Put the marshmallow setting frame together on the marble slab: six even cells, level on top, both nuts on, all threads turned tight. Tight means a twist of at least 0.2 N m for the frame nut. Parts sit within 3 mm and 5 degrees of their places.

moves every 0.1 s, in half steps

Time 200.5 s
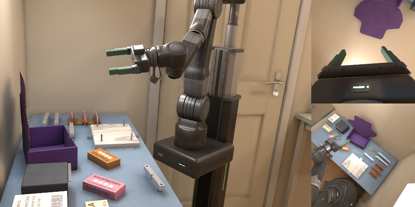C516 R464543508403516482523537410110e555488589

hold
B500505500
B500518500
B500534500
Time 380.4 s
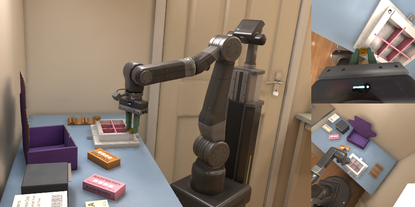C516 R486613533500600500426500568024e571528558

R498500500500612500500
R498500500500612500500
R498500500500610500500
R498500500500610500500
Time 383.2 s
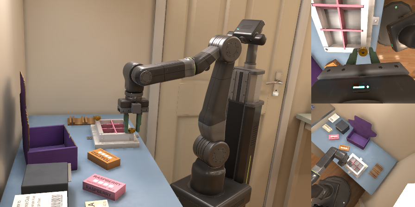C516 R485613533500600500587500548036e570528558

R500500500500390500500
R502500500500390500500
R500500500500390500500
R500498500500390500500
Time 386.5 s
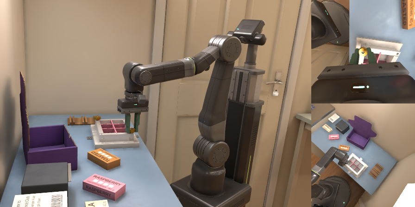C516 R486613533500600500408500461024e570528558

R500500500500610500500
R500500500500610500500
R500500498500610500500
R500500498500610500500
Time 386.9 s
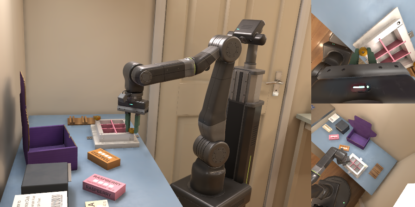C516 R486613533500600500409500542024e570528558

R500500500500610500500
R498500500500610500500
R498500500500610500500
R498500500500610500500
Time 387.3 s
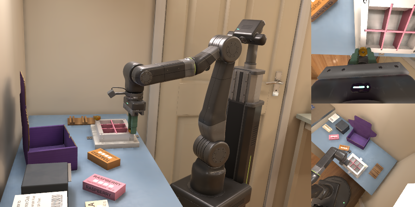C516 R486613533500600500470500595024e571528558

R498502500500610500500
R498502500500610500500
R498502500500610500500
R498502500500610500500
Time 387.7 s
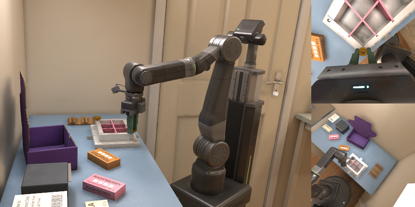C516 R486613532500600500551500586024e571528558

R498502502500610500500
R498502502500610500500
R500502502500610500500
R500502502500610500500
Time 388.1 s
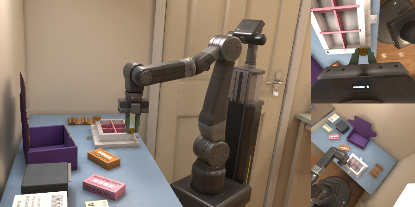C516 R486613532500600500598500520024e570528558

R500502502500612500500
R500502502500612500500
R500502502500610500500
R500502502500602500500
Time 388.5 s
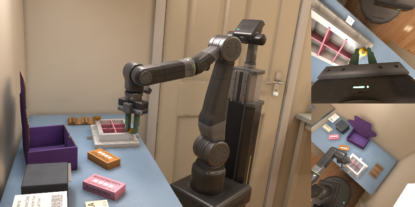C516 R485613532500600500581500441024e570528558

R500502502500570500500
R500502502500534500512
R500502502500512500500
hold
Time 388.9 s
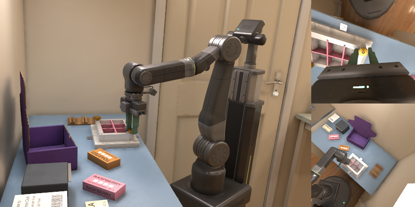C516 R485613533500600500564500423036e570528558

R502500500500500500500
R502498500500492500500
R500500500500454500500
R500500500500412500500
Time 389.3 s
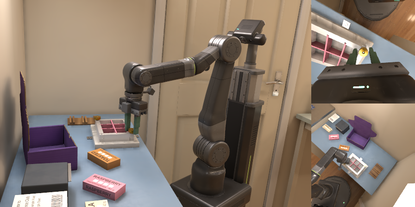C516 R485614533500600500580500441036e570528558

R500500500500392500500
R502500500500390500500
R502500498500390500500
R500498498500390500500
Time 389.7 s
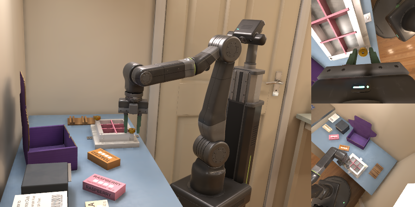C516 R486614532500600500598500520036e570528558

R500498500500390500500
R500500500500390500500
R500500500500390500500
R500500500500390500500
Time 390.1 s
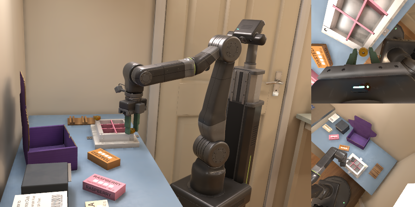C516 R485613532500600500551500586036e570528558

R502500500500390500500
R502500500500390500500
R500500500500390500500
R500500500502390500500
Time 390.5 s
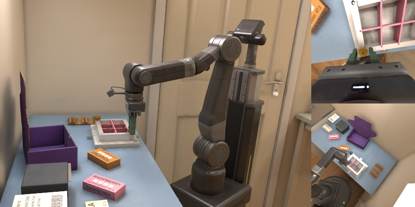C516 R485614533500600500470500595036e570528558

R500500500502390500500
R502498500500390500500
R500498500500390500500
R500500500500390500500
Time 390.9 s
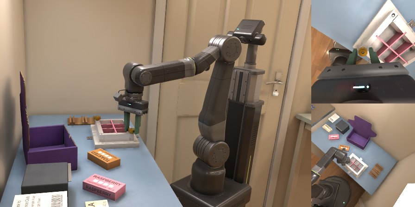C516 R485613533500600500409500542036e570528558

R500500498500390500500
R502500500500390500500
R502500500500390500500
R500500500500390500500
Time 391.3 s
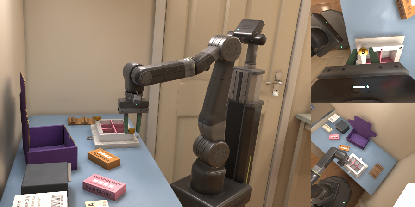C516 R486614533500600500408500461036e570528558

R500500500500390500500
R500500500500390500500
R500498500500390500500
R500498500500396502500
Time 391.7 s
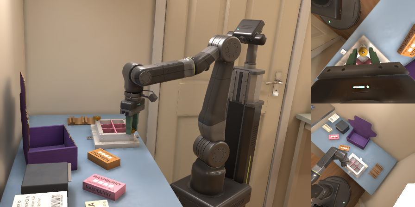C516 R485613533500600500467500406036e570528558

R502500500500430502500
R502500500500466500464
R500500498500488500500
hold
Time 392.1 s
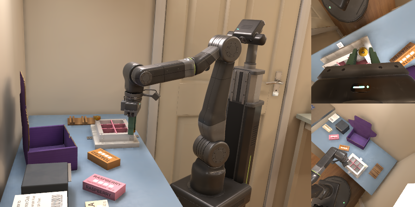C516 R485614532500600500491500400036e570528558

hold
hold
hold
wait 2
R500498500500546500500
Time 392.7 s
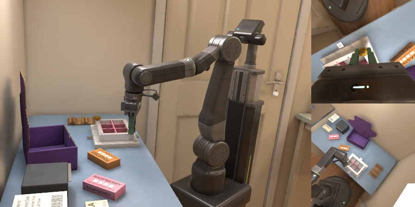C516 R485614532500600500487500401024e570528558

R500500500500594500500
R500500500500610500500
R500500500500612500500
R500500500500612500500
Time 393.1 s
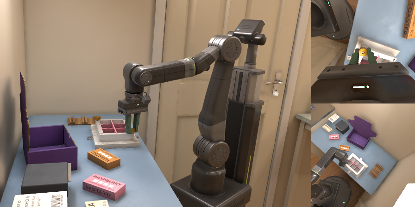C516 R486614533500600500418500443024e570528558

R500500500500612500500
R500500500500612500500
R500500500500612500500
R500500500500612500500
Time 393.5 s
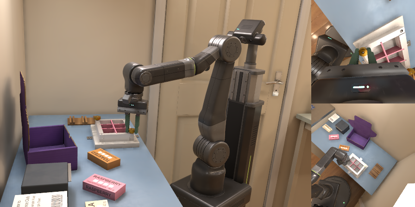C516 R486614533500600500403500524024e570528558

R500500500500612500500
R500500500500612500500
R500500500500612500500
R500500500500612500500
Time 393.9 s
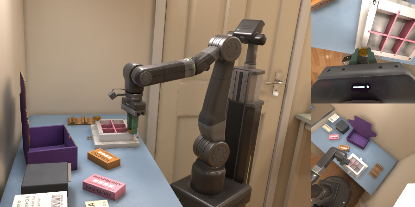C516 R486614533500600500454500589024e570528558

R498500500500612500500
R498500500500610500500
R498500500500610500500
R498500500500612500500
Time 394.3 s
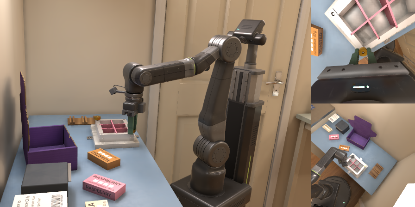C516 R486614532500600500525500597024e570528558

R498500500500612500500
R500500500500612500500
R500500502500612500500
R500500502500612500500
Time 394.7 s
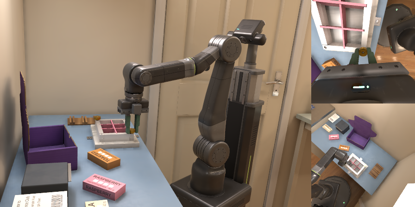C516 R486614532500600500590500545024e570528558

R500500502500608500500
R500500502500590500500
R500500502500572500500
R500500502502564500500
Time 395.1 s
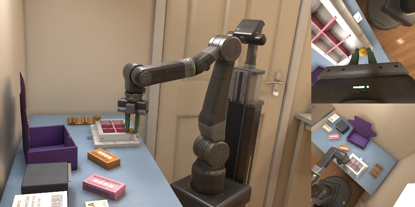C516 R486614532500600500596500472024e570528558

R500500502500562500500
R500500502500562500500
R500500502500558500500
R500500502502536500500
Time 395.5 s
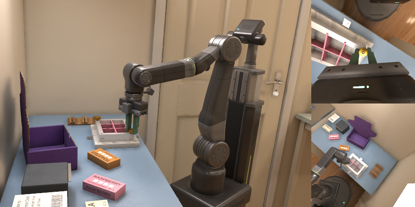C516 R486614532500600500576500435024e570528558

R500500500502514500500
hold
hold
R500500500500502500512
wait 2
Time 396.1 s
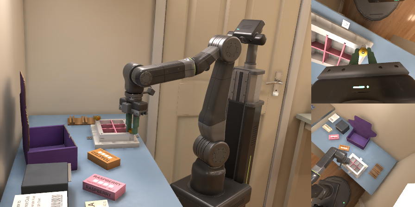C516 R486614532500600500574500433030e570528558

hold
hold
hold
R502488500500500500534
R502474500
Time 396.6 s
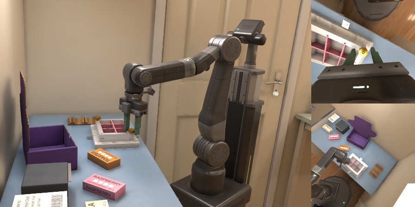C516 R486613532500600500574500433057e571528558

R500454500
R500438500
R500426500
R502422500
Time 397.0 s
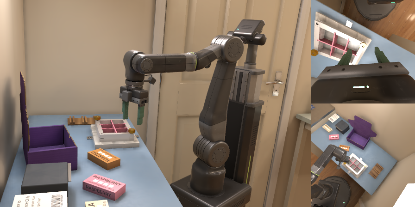C516 R485600533500600500574500433070e573528559

R500428500
R500440500
R500460500
R500480500
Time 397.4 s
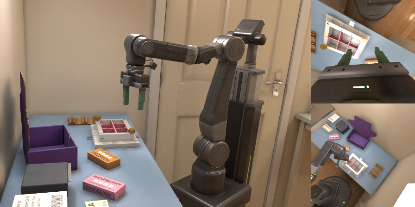C516 R486587533500600500574500433070e574528560

R500492500
hold
hold
hold
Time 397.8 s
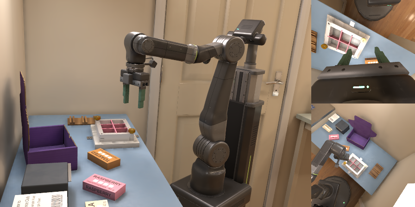C516 R485586533500600500574500433070e574528559

hold
hold
hold
hold
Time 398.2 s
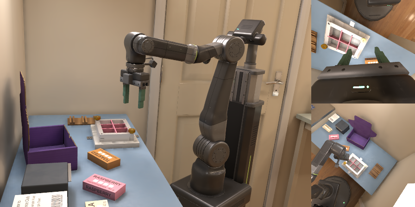C516 R485586533500600500574500433070e574528559

hold
hold
hold
hold
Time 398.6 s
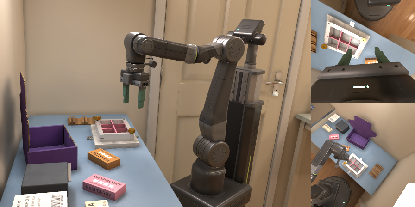C516 R485586533500600500574500433070e574528559

done
